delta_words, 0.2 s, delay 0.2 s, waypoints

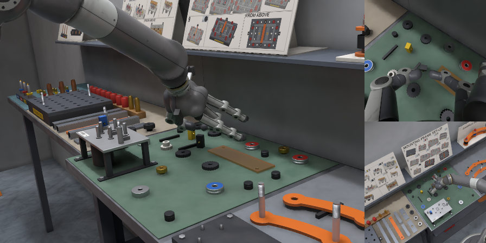R 18 325 1068, 23 79 57, 92 0 -38, 15, tips 0 -20 158, 30 124 157, 0 18 160, -30 125 157. Base. Camera 388, -2 27 96, 100 9 0

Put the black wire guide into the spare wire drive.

R right 1 down 13 away 11 tipnear 1 cw 4 open 11t500494500i500500500m500505500r500499501 B500500500
